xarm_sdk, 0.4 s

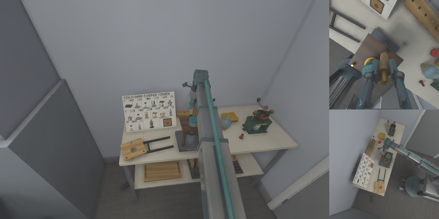R 787 -112 311, 8 7 -99, 64 -77 0, 21. Camera 40 160 921, 76 -9 -64, -11 -99 0
arm.set_servo_cartesian([786.9, -111.7, 311.5, -179.9, -5.8, 39.9])
arm.set_gripper_position(184)

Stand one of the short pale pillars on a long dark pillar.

arm.set_servo_cartesian([787.3, -111.7, 301.0, -179.9, -5.8, 39.9])
arm.set_gripper_position(100)
